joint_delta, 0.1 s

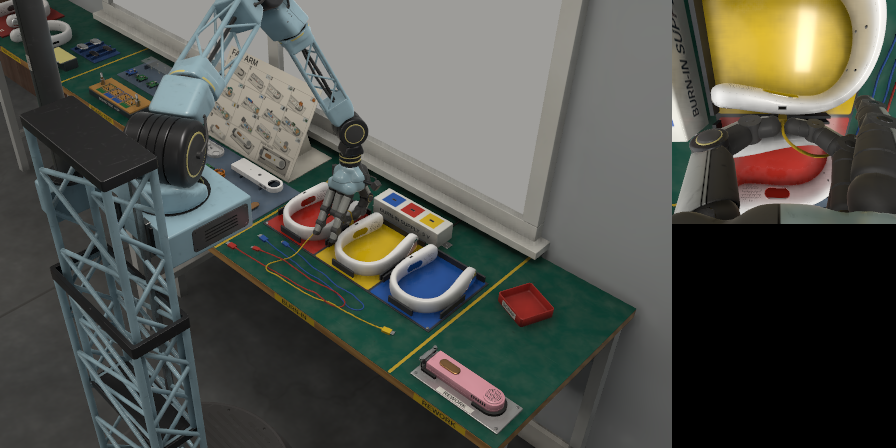R joints -31 69 -27 102 -133 -27 -28, 649 69 55, -9 -13 -99, -100 -3 9, 4, tips 0 -16 158, 30 100 175, 0 11 161, -30 103 173. Torso joints 699. Base. Camera -637 -1230 1489, 54 57 -62, 73 -68 0

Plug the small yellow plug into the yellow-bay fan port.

R482494487509497499512496t500509495i500500500m500487492r500506496 B500500500
